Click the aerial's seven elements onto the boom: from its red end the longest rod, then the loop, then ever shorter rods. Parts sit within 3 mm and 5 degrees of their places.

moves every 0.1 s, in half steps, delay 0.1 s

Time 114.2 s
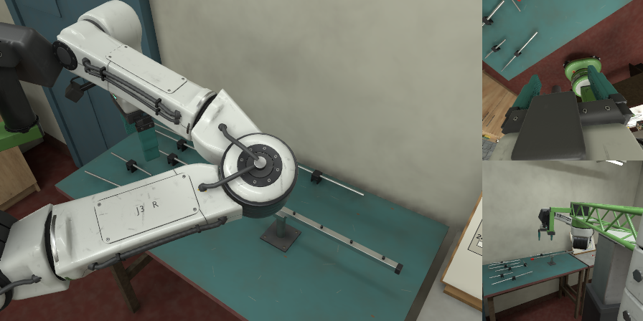C541 R443625404500600500552500414094e498595345

hold
B502500502
B506500508
B512500515
B519499522
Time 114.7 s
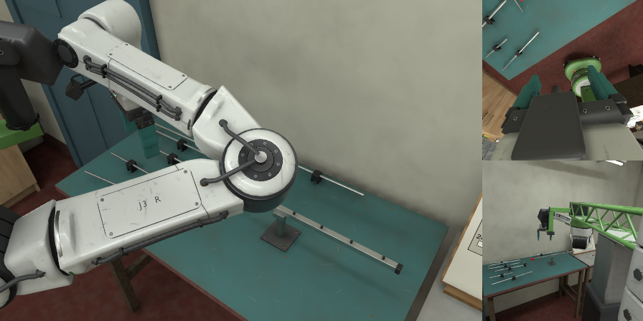C541 R442625407500600500553500415094e498595347

B524499529
B528500535
B532500539
B534500542
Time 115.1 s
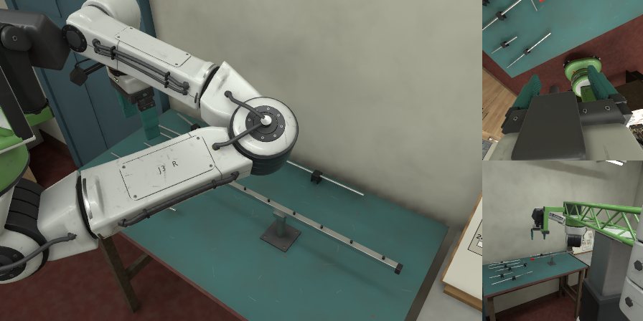C541 R439625422500600500561500421094e501595366

B535500544
B536500544
B535500542
B532500539
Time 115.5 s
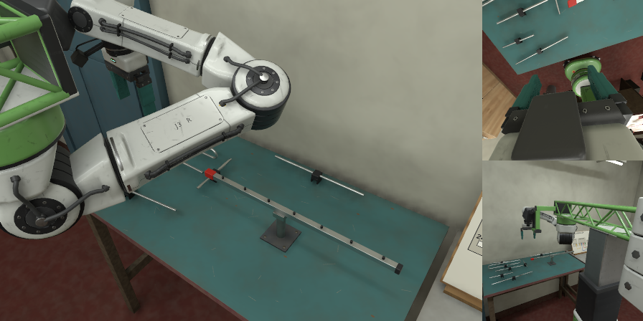C541 R433625443500600500571500430094e501595395

B528500535
B524500529
B519499522
B512499516
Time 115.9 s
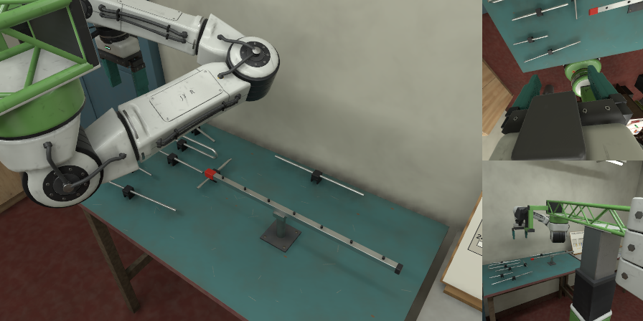C541 R426625458500600500578500437094e498595419

B506500508
hold
hold
hold
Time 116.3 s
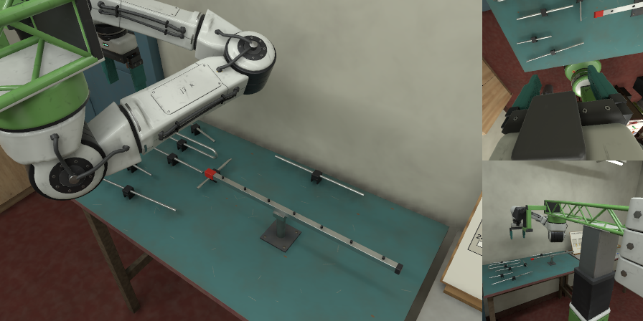C541 R424625460500600500579500439094e497595425

hold
Re494524510
Re489538517
Re488544521
R500506500500494500460
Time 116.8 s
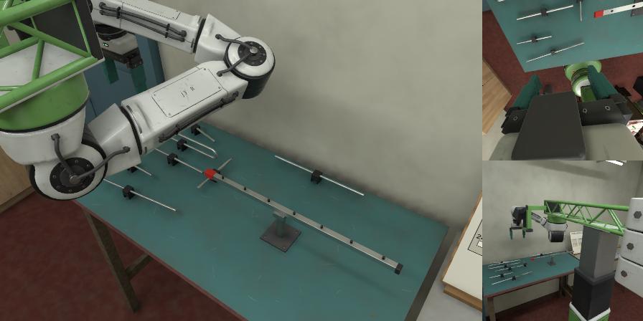C541 R424625460500600500579500439094e496599427

R500522500500486500460
R501540498500476500460
R499554497500466500500e507522488
R500560500500462500500e518498477
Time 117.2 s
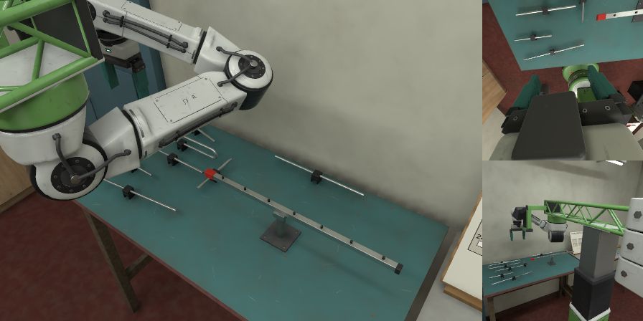C541 R424629460500600500585500447094e495607428

R500562500500462500461e521484474
R500564500502462501500e518486475
R500562500502462501500
R500562500500462500500e512496485
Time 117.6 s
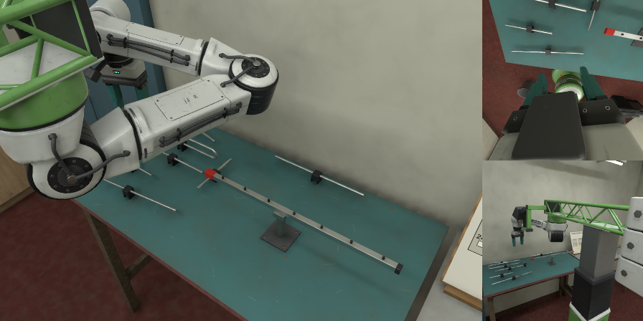C541 R424643460500600500596500472062e498606423

R500562500500460500500e506498490
R498560499502460501500
R494562500502462501500
R488562498500462500500
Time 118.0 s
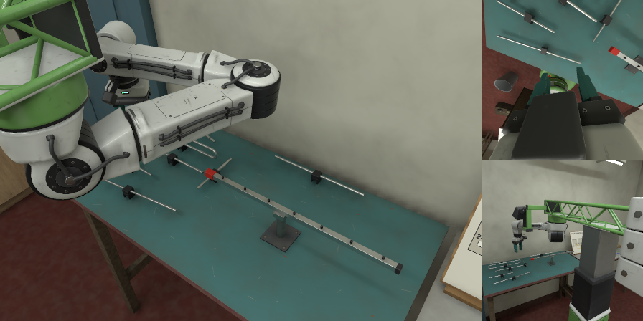C541 R424656460500600500600500501054e499609421

R479560498500462500500
R473562498500462500500
R467562498501462498500
R462562498502462501500
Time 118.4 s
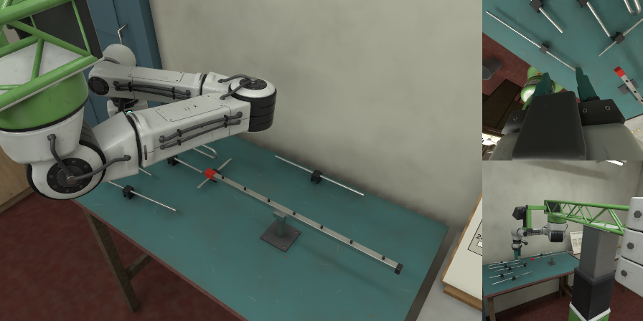C541 R420670460500600499596500529050e497618423

R460562499502462501500
R460562497500462500500e471530525
R460562497500462500500e471524525
R467562498500460500500e475524520
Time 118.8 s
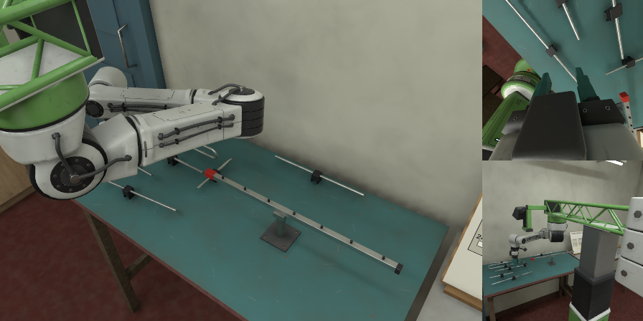C541 R411683460500600500583500555050e491625428

R470560499502460501500e475530514
R477558500502464501500e479540505
R486552499500468500500e486534499
R493542497500474500500e492520499
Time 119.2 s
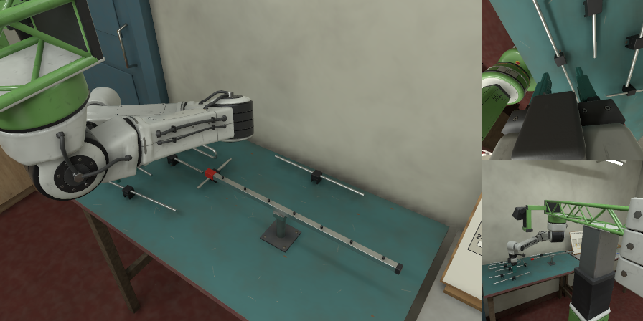C541 R405697460500600500564500576050e486632431

R498532499500480500500
R500520500500488500500
R500508500
hold
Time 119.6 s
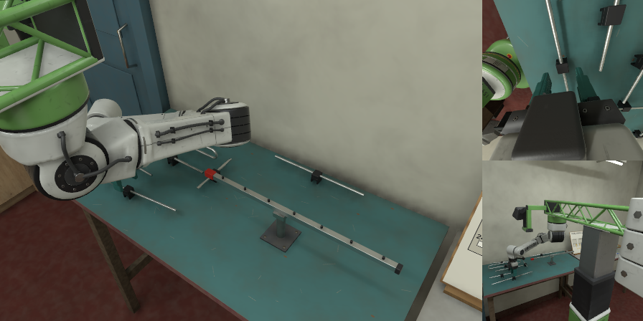C541 R404704460500600500552500586050e484635431

hold
hold
hold
R497520501
R494540504
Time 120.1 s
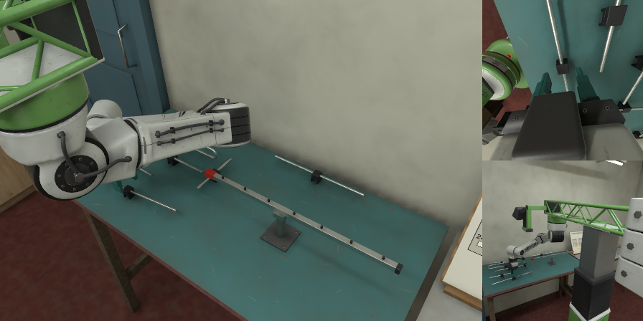C541 R404704460500600500552500586050e484635431

R495542502500498500500
R497532501
R500518500
hold
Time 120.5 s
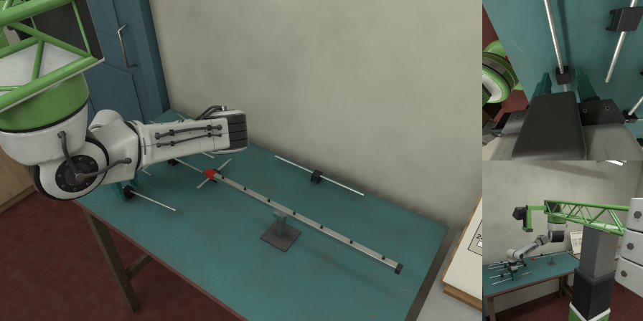C541 R403713460500600499551500586050e483639431

hold
R500500500500500500460
R500500500500500500460
R500500500500500500460
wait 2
R500498500500500500460
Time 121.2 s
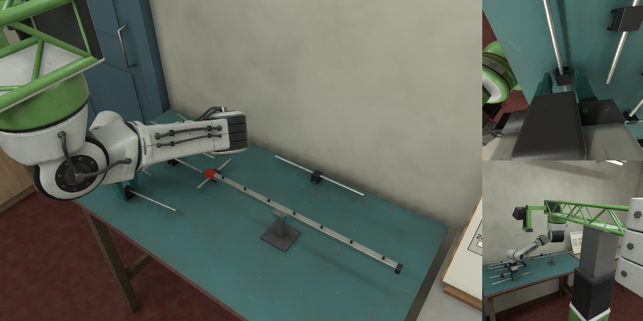C541 R403713460500600500551500586041e483640430

hold
hold
hold
hold
R501474498
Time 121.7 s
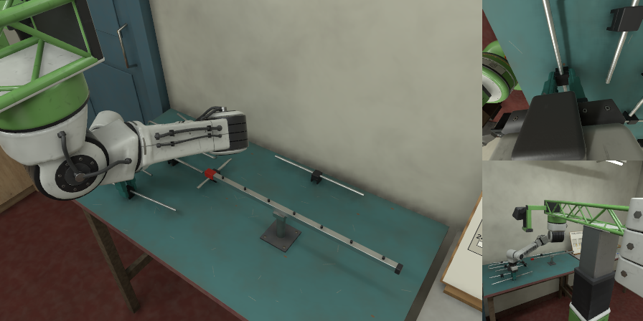C541 R403713460500600500551500586025e483640430

R506444500500498500500
R523422502500488500500e526442504
R542414503500478500500
R554412504500470500500
